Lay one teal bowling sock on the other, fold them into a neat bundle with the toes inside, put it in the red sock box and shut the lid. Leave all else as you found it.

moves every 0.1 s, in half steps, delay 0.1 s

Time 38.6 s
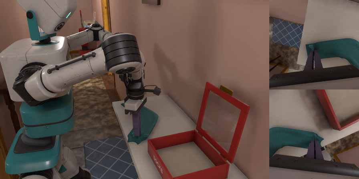C523 R500639449500600500466500406003e493535384 L490639526500600500560500420005e443552582

R495500486e497508482 L491500512
R493500482e495514474 L489500515
R493500480e495516474 L487500517
R495500486e497512480 L491500514
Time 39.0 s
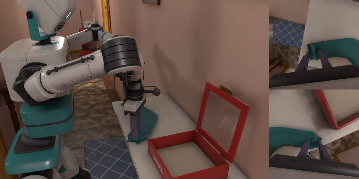C523 R499639447500600500466500406041e492537380 L489639528500600500560500420041e441552583

hold
hold
L500500500
R500502500 L500496500
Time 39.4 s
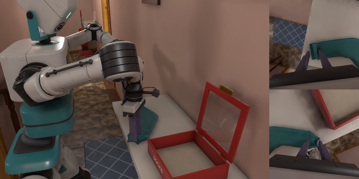C523 R498639445500600500466500406041e492538378 L487639530500600500560500420041e439552584

R498510500504502498500 L500482500
R496516502508502496500 L500470500
R496516502510502497500 L498466500
R496514504508502498500e499522480 L500470500
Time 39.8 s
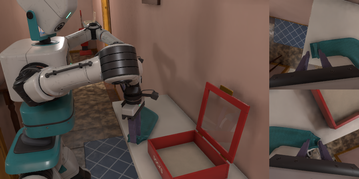C523 R498642445502600505464506407041e492540375 L487634530500600500560500420041e438550585

R498508502506500498500 L500484500
hold
hold
hold
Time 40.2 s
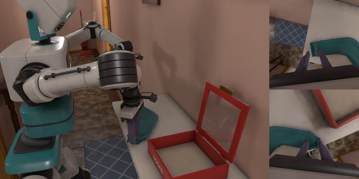C523 R497643445503600508464509407041e491542373 L487632530500600500560500420041e438549585

R502504508500500502467
R505504516
R507504520
R507502520
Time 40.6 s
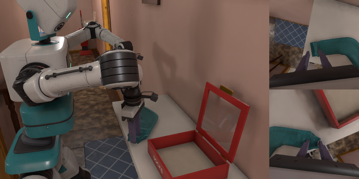C523 R498643448503600507464508407041e493542376 L487632530500600500560500420041e438549585

R505502512500500500500
hold
R500504498498500500497
hold
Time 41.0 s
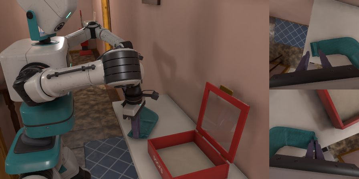C523 R499642450503600508464508407004e493542377 L487632530500600500560500420041e438549585

R500504498500500500503
hold
hold
R500504498498500500495
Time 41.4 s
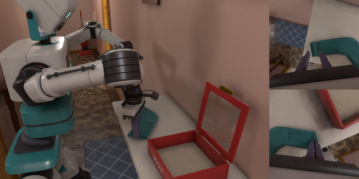C523 R499642450503600508464509407004e493542377 L487632530500600500560500420041e438549585

hold
hold
hold
hold
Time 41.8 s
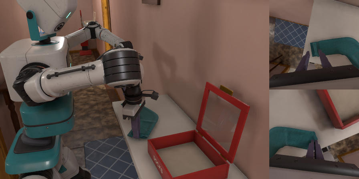C523 R499642450503600508464509407004e493542377 L487632530500600500560500420041e438549585

hold
R502482502494500504500 L483488515
R505460510490500505500 L464474530
R509444526488496503500 L450464541500502500500
R512440539486492503500 L442460547
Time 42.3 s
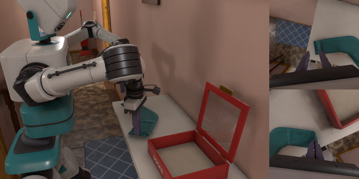C523 R500635453501600502465502406004e494539382 L480627535500600500560500420041e429548590

R519444553486488505500e510472581 L446464543
R521454563486484505500 L458472534
R520466571486482503500 L477486519
R520482573484480503500
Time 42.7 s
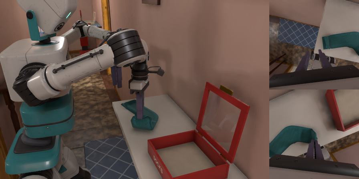C523 R504624466497599490476490404004e496535401 L471621543501600500559499419041e417549595

R516504571482480503500
R511524567482482501500
R507538558484484501500
R505544552486486501500 L500500500
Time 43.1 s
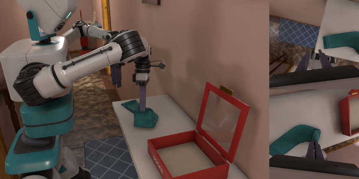C523 R506628481497597476489476404004e495542426 L471621543500600500559500419041e417549595

R504542544490488499500
R504536536492488500500
R503520520
R500506506498498498500
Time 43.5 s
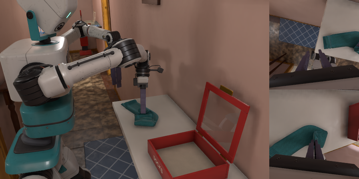C523 R507636488498595469497469405004e492549439 L471621543500600500559500420041e417549595

R500500500
R500500500500500500500
hold
R500500500500500500524
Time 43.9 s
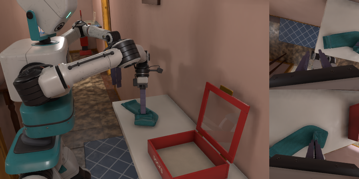C523 R507636488499595469497469405004e492549439 L471621543500600500559500420041e417549595

hold
hold
hold
hold
hold
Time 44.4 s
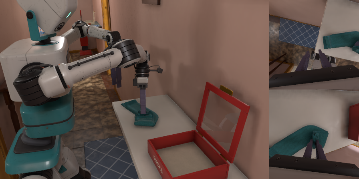C523 R507636488499595469497469405028e492549439 L471621543500600500559500420041e417549595

R500500504502500500500
R501500524510500501500
R502500546520500499500
R503496558526500499500e500492494
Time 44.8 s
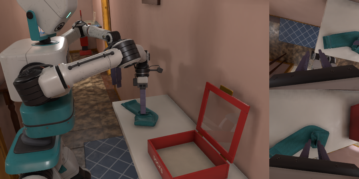C523 R507636491499596472497472404028e492549439 L471621542500600500559500420041e417549595

R503484560528500499500
R504454542526500499500
R503428514522500499500
R505426476516500499500
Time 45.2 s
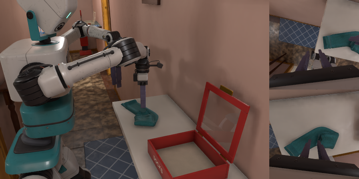C523 R508629503500600494497494400028e493544433 L471621543500600500559500420041e417549595

R507442442510498501500
R510464418
R511480408 L502502498500502500500
R511488404498498500500 L517510485498502498500
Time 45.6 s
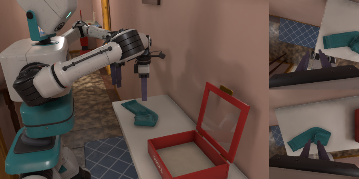C523 R510618489500600501497501400028e496537413 L471621542500600500559500419041e417549595

R513490405e497484412 L536522470494500496500e535494486
R513490405500498502500e490486413 L552532455492500496500
R511490406500498502500 L561536449492500494500
R510490418 L554532453492500494500
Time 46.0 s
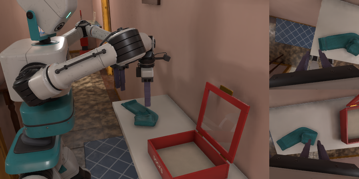C523 R512615471500600501499501400028e496534398 L478625536502600496559496419041e424548592

R509492438 L542524462494500494500
R504496466498498500500 L523514479496500496500
L508504494
R500500500
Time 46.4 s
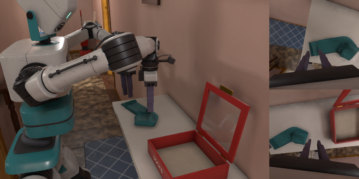C523 R514614457500600501500501400028e493535385 L488631528505600493559491419041e433550588

hold
hold
hold
L500514500500498500500
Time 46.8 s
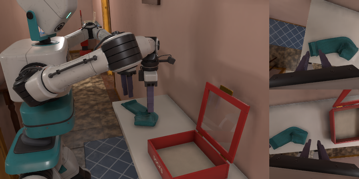C523 R514614457500600500500500400028e493535385 L488631529506600492558490419041e433550588

L498530502500496500500
R500500500 L498542502500494500500
L498548502
L498542502500498500500
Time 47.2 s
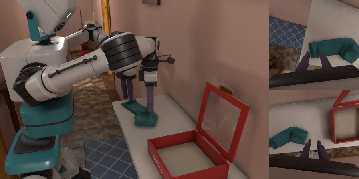C523 R514614457500600500500500400028e493535385 L487639529506600492561490421041e434554588

L500528500
L500514500
hold
L500504500
hold
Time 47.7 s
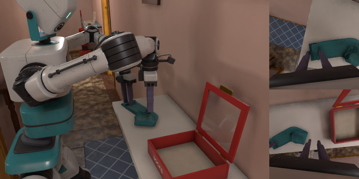C523 R514614457500600500500500400028e493535385 L487643529506600492561490422041e435556588

hold
L500504498500500500466
L504504492
L511502487e514496491
L515502481e519494487
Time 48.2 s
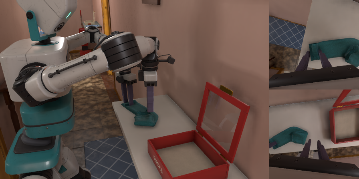C523 R514614457500600500500500400028e493535385 L488643527506600493561491422031e437555587

L513502483
hold
L502502498
hold
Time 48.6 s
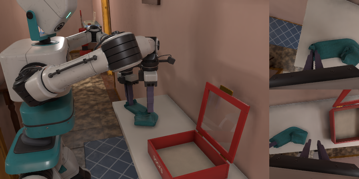C523 R514614457500600500500500400028e493535385 L490642525506600492561490422007e439555585

hold
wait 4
R509496472500498500500 L502480496504500502500
R519490443500496500500 L507454490508500506500
R526488421500494500500 L515436479512500509500
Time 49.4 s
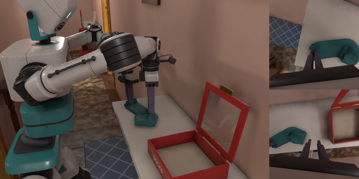C523 R516613451500600500502500400028e492536380 L491638524504600495562494421007e441552583

R529486409500492500500e473506435 L522432469512502509500
R531486405498492500500e469506434 L530438457512512509500
R529486409498492500500e469512440 L537446446514522509500
R526488421500492500500e474514453 L543452436514526507500
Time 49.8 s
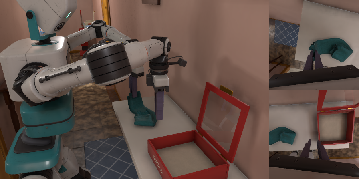C523 R522610431500600500508500400028e485538365 L497624515497600504555505416007e453545570

R521490435500494500500e480510465 L544460432512524507500
R512494463 L540478428512524507500
L534500428514526505500
R502500500498500500500 L524524431514524503500
